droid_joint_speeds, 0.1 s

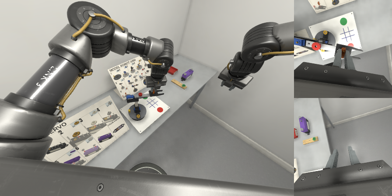R joints 130 35 -137 113 -71 -6 24, 559 -396 355, 35 -35 -87, -71 -71 0, 32. L joints 110 -8 -118 81 -68 11 15, 575 4 275, 22 9 -97, 29 -96 -3, 11. Torso joints 834. Base. Head 5 50. Camera 127 6 726, 64 6 -77, 9 -100 0

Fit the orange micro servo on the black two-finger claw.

[0.00, 0.00, 0.00, 0.00, 0.00, 0.00, 0.00, 0.71, -0.03, -0.01, -0.01, 0.00, 0.01, -0.03, 0.01, 1.00, 0.000, 0.000, 0.000, 0.00, 0.00, 0.00]
